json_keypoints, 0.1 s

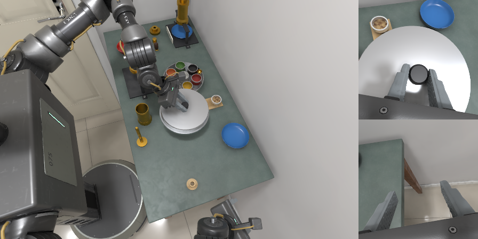R 572 -339 997, 64 7 -77, 10 -99 0, 70. L 546 92 991, 54 -31 -78, -49 -87 0, 29. Base. Camera 368 -295 1697, 17 42 -89, 94 -34 2
{"right": {"points": [495.4, -346.6, 1088.8, 567.3, -293.6, 996.9, 576.7, -383.4, 996.8]}, "left": {"points": [481.1, 129.2, 1084.6, 534.1, 70.6, 991.0, 558.3, 113.2, 990.9]}, "base": [0.0, 0.0, 0.000]}

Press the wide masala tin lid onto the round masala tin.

{"right": {"points": [494.9, -347.0, 1088.8, 567.0, -294.1, 996.9, 576.3, -383.9, 996.8]}, "left": {"points": [499.5, 178.8, 1085.5, 562.7, 134.1, 991.9, 576.1, 169.0, 991.7]}, "base": [-0.1, 0.0, 0.000]}
